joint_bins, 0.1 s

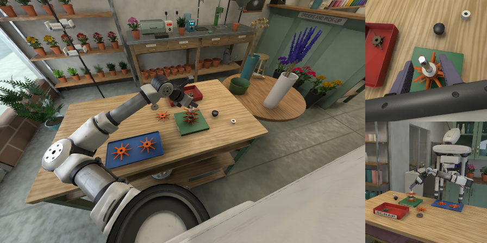R joints -45 83 76 122 92 61 -5, 683 -248 156, 22 -67 -71, -95 -31 0, 48. Torso joints 631. Base. Camera 243 -28 560, 62 -24 -75, -36 -93 0

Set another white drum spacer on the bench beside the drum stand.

127 126 131 129 131 126 128 111 128 128 128 128
